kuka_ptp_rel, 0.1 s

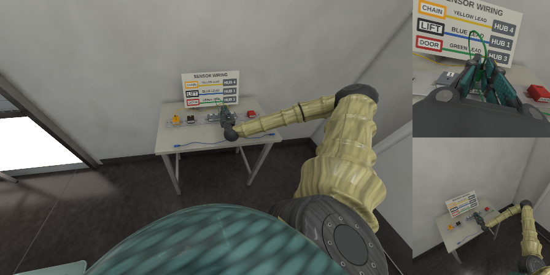R joints 104 68 42 122 -20 76 127, 752 -466 109, 93 -35 -8, -35 -93 -8, 12. Torso joints 622. Base. Camera 123 -35 669, 61 -29 -74, -43 -90 0

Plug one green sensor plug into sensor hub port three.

PTP_REL {A1 -0.38, A2 -0.80, A3 -0.18, A4 -1.28, A5 -1.14, A6 0.08, A7 -0.06}
GRIP(0.5)
